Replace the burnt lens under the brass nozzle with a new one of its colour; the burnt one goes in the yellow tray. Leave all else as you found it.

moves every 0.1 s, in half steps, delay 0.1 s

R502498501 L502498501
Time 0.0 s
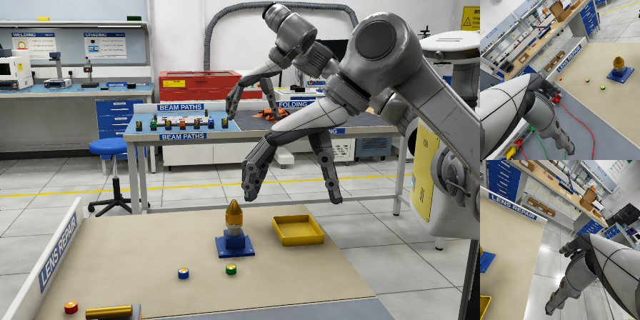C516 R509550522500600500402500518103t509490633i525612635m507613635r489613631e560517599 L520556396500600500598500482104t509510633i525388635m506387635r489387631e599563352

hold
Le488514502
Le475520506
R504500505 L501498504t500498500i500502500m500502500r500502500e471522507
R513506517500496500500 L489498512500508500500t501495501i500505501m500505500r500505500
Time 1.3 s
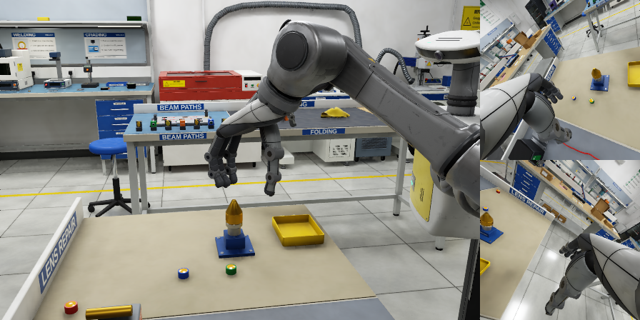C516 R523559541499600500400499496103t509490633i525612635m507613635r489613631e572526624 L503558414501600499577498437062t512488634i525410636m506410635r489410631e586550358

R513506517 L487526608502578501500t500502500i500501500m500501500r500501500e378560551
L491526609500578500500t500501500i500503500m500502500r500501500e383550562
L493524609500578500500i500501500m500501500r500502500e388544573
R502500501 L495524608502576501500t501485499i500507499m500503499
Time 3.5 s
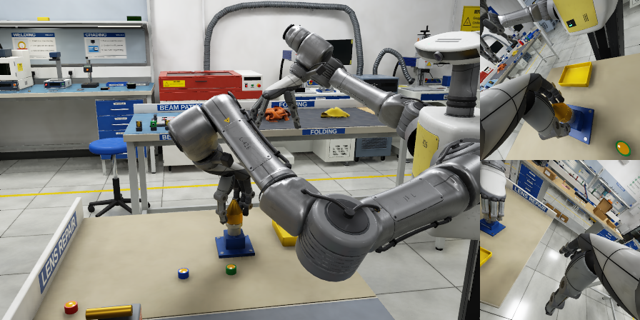C516 R526561545500600500400500494103t509490633i525612635m507613635r489613631e576528629 L497595466500600500438500422047t513481634i525418636m506418635r489417631e537573392

hold
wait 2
Lt500498500i500503500m500502500r500502500
Lt501495500i500506500m500506500r500506500
Lt501491500i500509500m500509500r500509500
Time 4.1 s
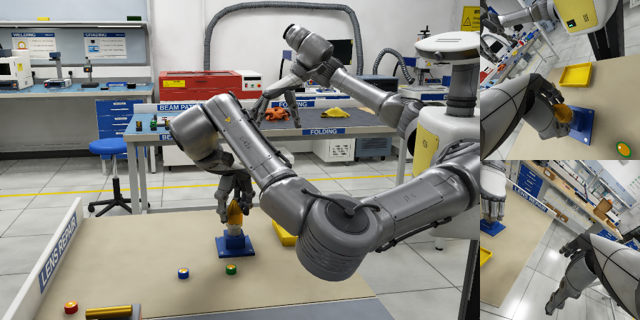C516 R527561545500600500400500494103t509490633i525612635m507613635r489613631e576528629 L497595466500600500438500422046t513481634i525419636m506418635r489418631e537572392

Lt502490500i500507500m500510500r500511500
Lt501491500i500506500m500505500r500505500
Lt500494499i500505499m500501499r500505500
L502498499t501482495i499511497m500505498
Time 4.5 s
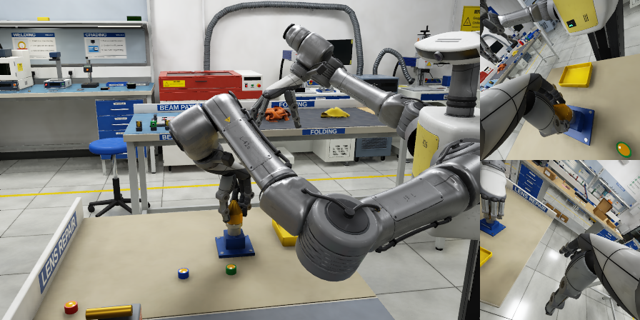C516 R527561545500600500400500494103t509490633i525612635m507613635r489613631e576528629 L497595466500600500438500422033t514475634i525426636m506426636r489429631e537572392

Lt503471490i498517494m500508496r500502500
L502498501500498500500t503469489i498518494m500509496
L502498501500490500500t503468489i498520494m500512496r500501500
L502496501500478500500t503469489r500503500
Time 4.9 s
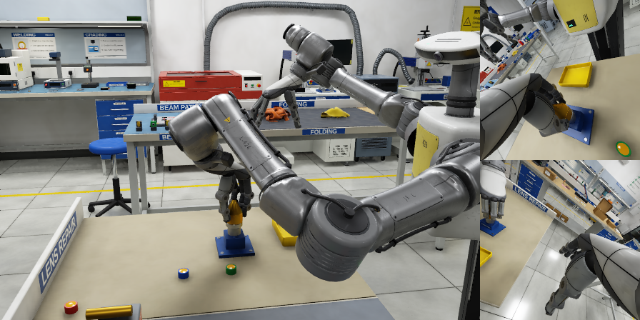C516 R527561545500600500400500494103t509490633i525612635m507613635r489613631e576528629 L497595466500600500438500422030t515473634i525427635m506425635r489431631e537572392

L502496501500464500500t503469489
L502498501501450502500t503470489i496518494
L502498499501436502500t503471490i496517494
L502498499501422502500t503473491i496516495m499511497
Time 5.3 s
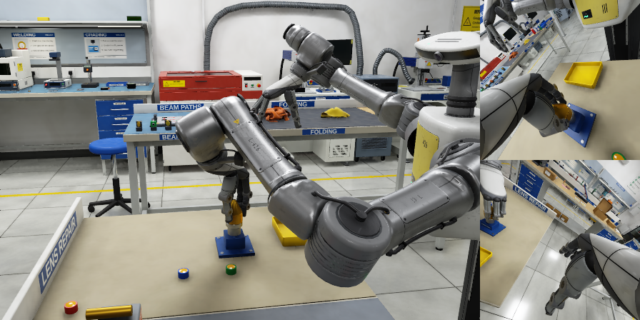C516 R527561545500600500400500494103t509490633i525612635m507613635r489613631e576528629 L497595466500600500458500409029t515472634i527429636m507425635r489434631e541572387

L500498500500406500500t503474492
L500498500500396500500t502475492i497516495
L502498499501392502500t502476492i497516495
L501498498501390502500t502476493
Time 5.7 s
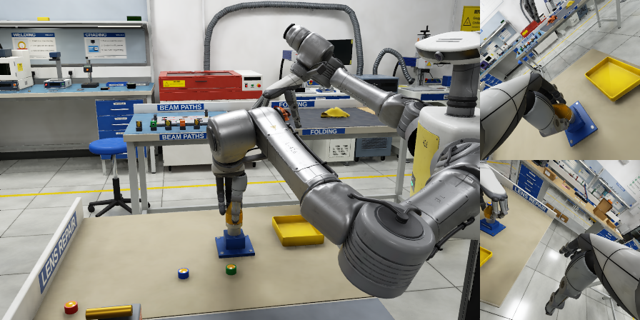C516 R527561545500600500400500494103t509490633i525612635m507613635r489613631e576528629 L497595467501600499518499402029t515472634i526428636m506425636r489434631e551569376

L501498498501390502500t502477493i497515495
L501498498501392502500t502477493
L501498498499392502500t502477493
L501498498498390501500t502476493i497517495
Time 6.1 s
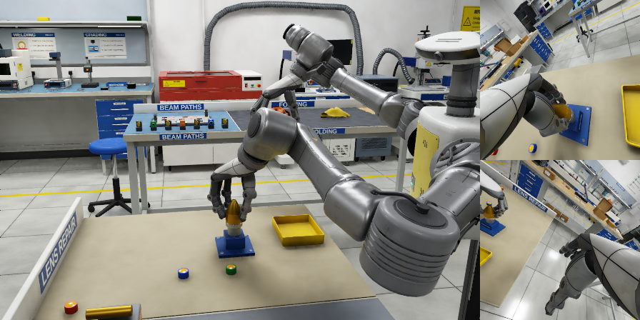C516 R527561545500600500400500494103t509490633i525612635m507613635r489613631e576528629 L497595467501600500581500441029t515472634i526427636m506425636r489434631e555566373

L501498498498390501500t502475492m500512496
Re498502501 L501498498498390501500t502475492e427482578
L501498498498392499500t502475492e436436578
R504498501 L503498497498392499500t502475492e446402579
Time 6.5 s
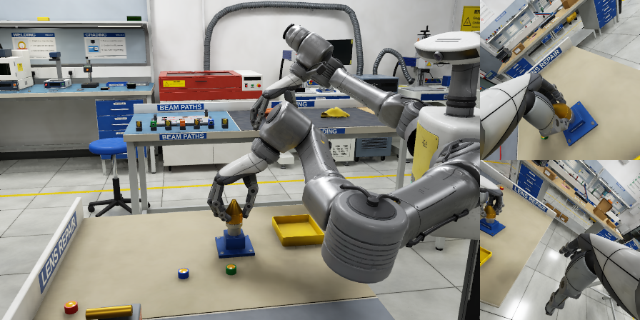C516 R527561545500600500400500494103t509490633i525612635m507613635r489613631e576528629 L497595467500600501600500504029t515472634i526427636m506425636r489434631e542566385

L503500497496390499500t502475492e456380584
L503498497495390497500t502475492e467374591
L503498497497390497500t502475492i497518494e478382588
L505498496499400498500t502475492e489402581
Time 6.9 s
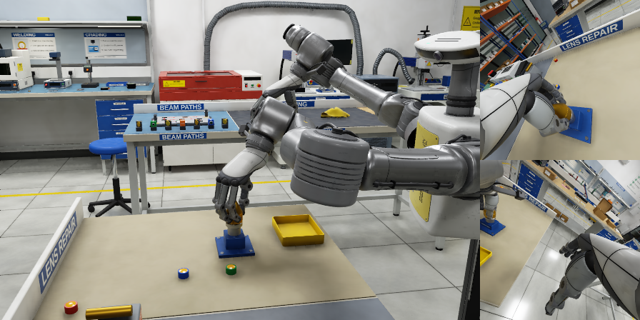C516 R527561545500600500400500494103t509490633i525612635m507613635r489613631e576528629 L496595467499600501562500579029t515472634i526427636m506425636r489434631e534544401

L505498496498426499500t502475492e496428562
L506498498497450497500t503474492e500442550
L506500500499462496500t503474492e513420557
L508500500499464498500t503473491e533376584
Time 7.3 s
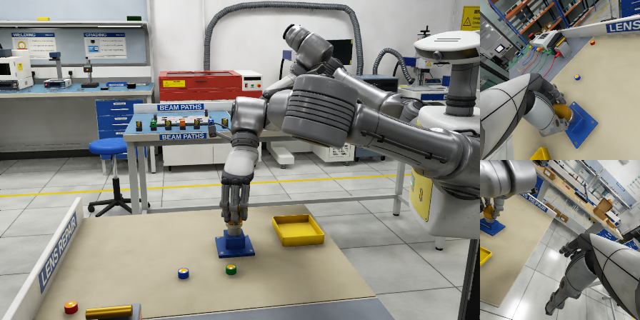C516 R527561545500600500400500494103t509490633i525612635m507613635r489613631e576528629 L496595467499600500512500599029t515472634i526428635m506425635r489434631e533527413

L508500500499464498500t503473491e543370602
L506498500499462498500t503473491e541396609
L506500498499454498500t503473491e536420619
L506498498500452500500t503474491e531442616
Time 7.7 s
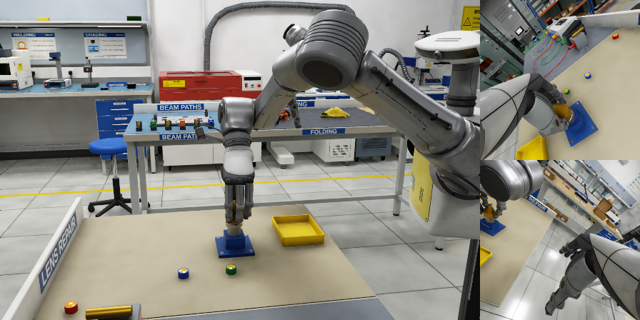C516 R527561545500600500400500494103t509490633i525612635m507613635r489613631e576528629 L496595467500600500486500599029t515472634i527428635m506425635r489434631e540504431

L506498500500466500500t503473491
L506498500t503473491e503494532
Lt503473491m500512496
Lt503473491
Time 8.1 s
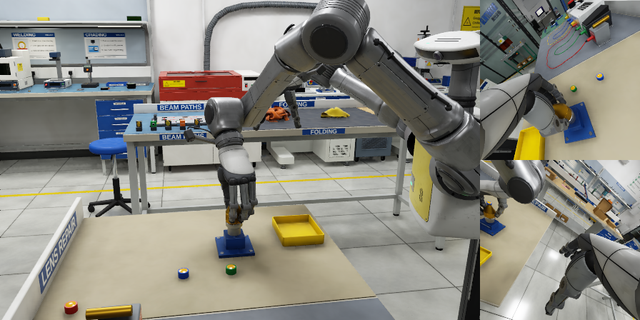C516 R527561545500600500400500494103t509490633i525612635m507613635r489613631e576528629 L496595467500600500463500593029t515472634i526428635m506425635r489434631e545496445

L504498499500500500500t503472491
Lt503472491
Lt503472491
Lt503472491
L502498499500500500500t503472491
Lt503472491
Lt503472491
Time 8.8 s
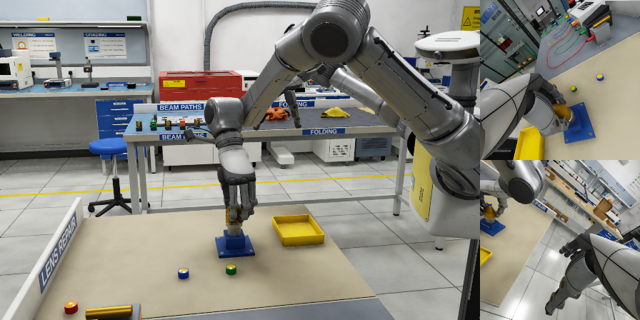C516 R527561545500600500400500494103t509490633i525612635m507613635r489613631e576528629 L496595466499600500463500593029t515472634i526429635m506425635r489434631e545496446

Lt503472491
Lt503475492i497515495m500511496
L504498501500504500500t501488498i498507499m500505499
L507498502500508500500t500501500i501500500m500500501
L507498502502518499500i501500500m500499500r500499500
L507500502501530498500i500500499
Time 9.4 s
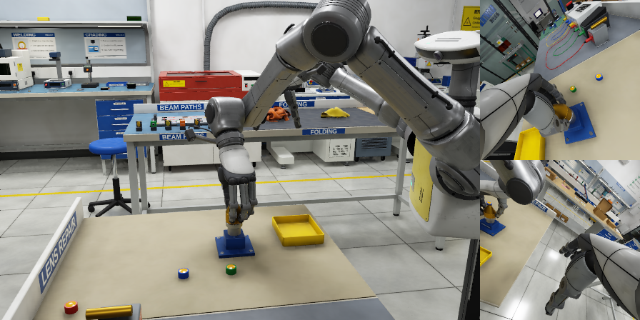C516 R527561545500600500400500494103t509490633i525612635m507613635r489613631e576528629 L496595467500600500466500594032t515474634i527427636m506424636r489434631e545496446

L504498501500550500500t500500499i499500499m500499499r500498500
L504498499500566500500t500501500i499499500m500498500r500497500
L504498499500586500500t499505500i499495500m500495500r500493500
L504500499500600500500i499495500m500496500r500491500e503516399
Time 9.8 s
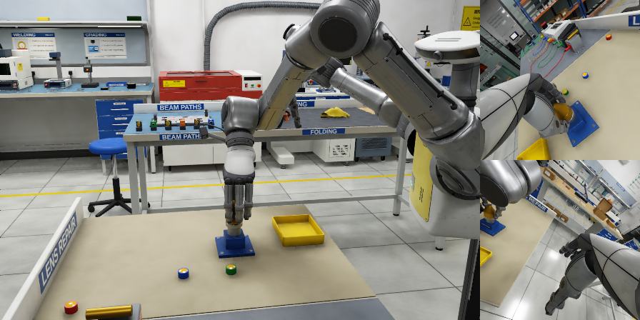C516 R527561545500600499400500494103t509490633i525612635m507613635r489613631e576528629 L497595467501600500504500600036t514475634i526424636m506423635r489431631e547493442

L504500499500608500500t500503500i499496500m500499500r500490500e491552352
L501500496502610501500t500500501i499499500r500494500
L501500496502610501500t500499500e517560355
L504498499502610501500t500499500i500501500
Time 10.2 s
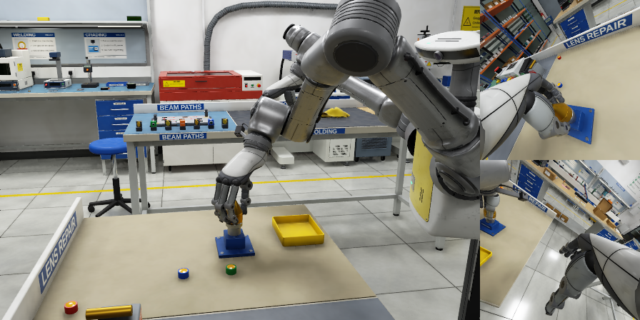C516 R527561545500600499400500494103t509490633i525612635m507613635r489613631e576528629 L496595467501600499572500570042t514479634i525420635m506421635r489421631e549499418

L503498497502610501500
L503498497502612501500
L503498495502612499500
L501498496502612499500
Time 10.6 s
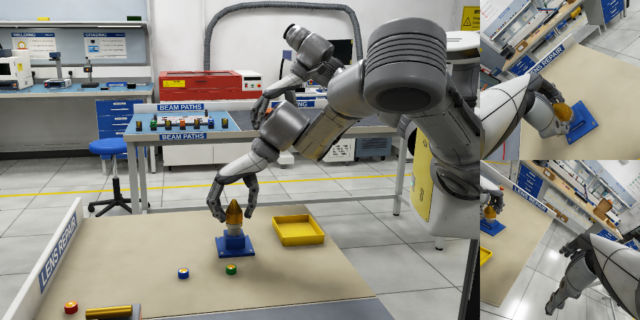C516 R527561545500600499400500494103t509490633i525612635m507613635r489613631e576528629 L497595467500600499600500499041t514478634i525421635m506421635r489420631e556511393

L499498496502602501500e537538441
L499498498502592501500
L499498498502584499500
L498496499502580499500e495510497
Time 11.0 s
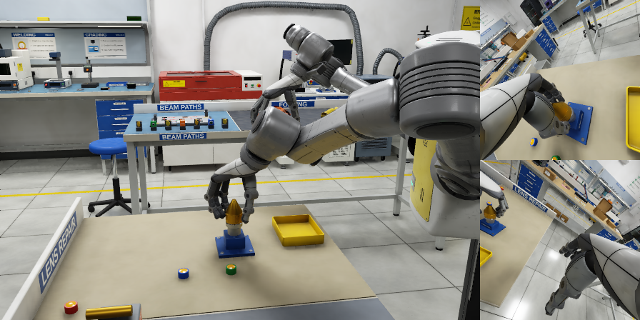C516 R527561545500600500400500494103t509490633i525612635m507613635r489613631e576528629 L497595466500600499580499441041t514478634i525421635m506421635r489420631e564518380

L498496499502578499500e479536494
L499498498500582500500e461562495
L502498499500594500500
L502498501501606498500
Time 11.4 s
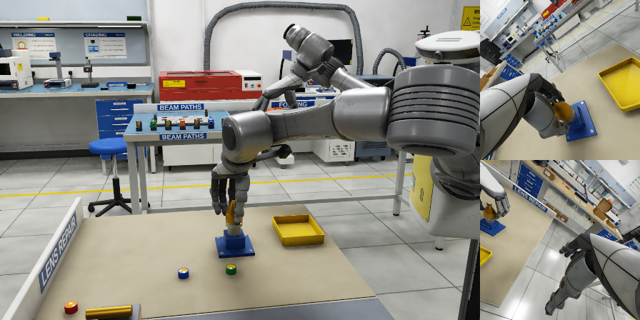C516 R527561545500600500400500494103t509490633i525612635m507613635r489613631e576528629 L496595466499600499528499404041t514478634i525421635m506421635r489420631e561524379

L503496503501612498500
L501498504499606498500
L503498503499588498500
L502500501499564498500
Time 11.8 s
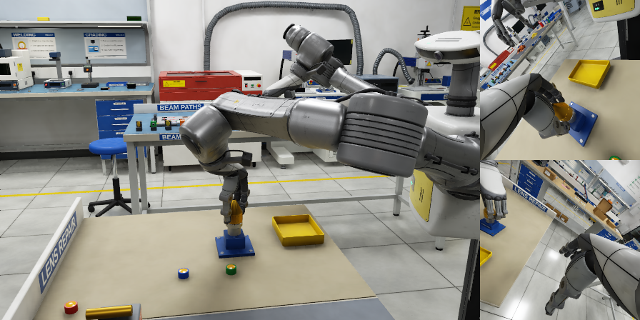C516 R527561545500600500400500494103t509490633i525612635m507613635r489613631e576528629 L496595466499600501456500410041t514478634i525421635m506421635r489420631e548532386

L502500499498534499500
hold
hold
L504498499498496501500i500501500m500501500r500501500
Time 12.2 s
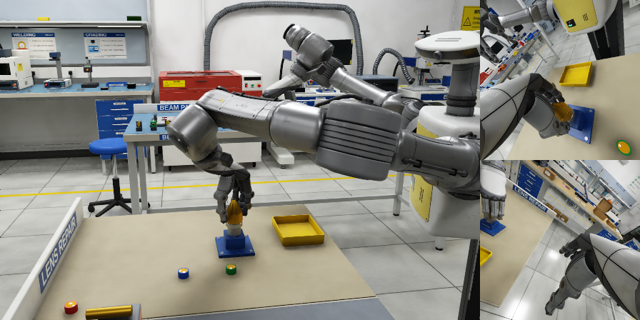C516 R527561545500600500400500494103t509490633i525612635m507613635r489613631e576528629 L496595466500600501438500422041t514478634i525421635m506421635r489420631e542535392

L502498501500490500500t501496500i500504500m500505500r500504500
L502498501500478500500t501493500i500508500m500508500r500508500e510494491
L502498499500466500500t502490500i500505500m500505500r500505500
L503498497500446500500t501496501i499500500m500500499r500505500
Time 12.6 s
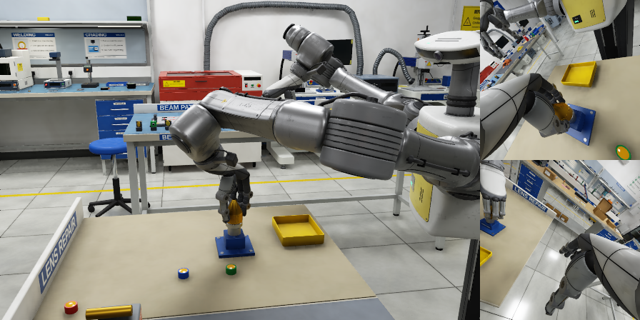C516 R527561545500600500400500494103t509490633i525612635m507613635r489613631e576528629 L496595466500600500446500416033t515474634i525425636m506425636r489426631e544534391

L503498497500428500500t500491498i499507498m500505498r500504500e545478462
L502498499500410500500t502479493i498515496m500509497
L502498499501398502500t503470489i498521494m500513496
L502498499501400502500t503471489e559466466
